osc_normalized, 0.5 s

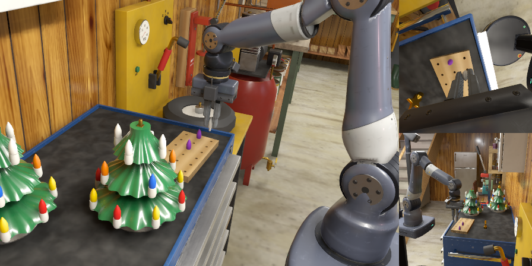R 478 -77 87, 0 0 -100, -98 -17 0, 12. Base. Camera 89 762 529, 40 -79 -46, -87 -49 9

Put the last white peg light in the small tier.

[-0.004, 0.675, 0.440, -0.005, -0.001, 0.000, 0.87, 0.000, 0.000, 0.000]
